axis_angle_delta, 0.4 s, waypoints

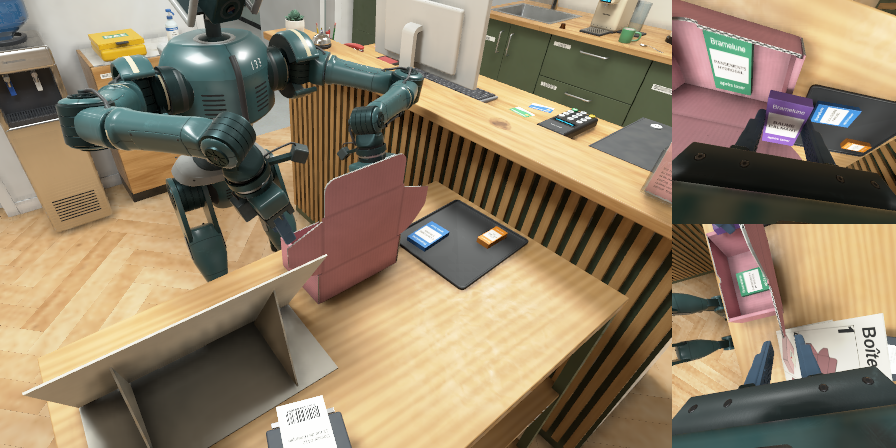R 590 -144 249, 1 35 -94, 100 0 1, 31. L 510 162 123, 33 0 -94, -3 100 -1, 48. Base. Camera 1109 -414 728, -63 47 -62, 58 81 2

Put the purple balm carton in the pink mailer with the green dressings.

right position: 0.0 0.0 0.0
left position: 0.2 -11.0 -0.1; rotation: -0.26 0.43 -0.86 0.9; gripper: 4.2
base: 0.0 0.0 0.0
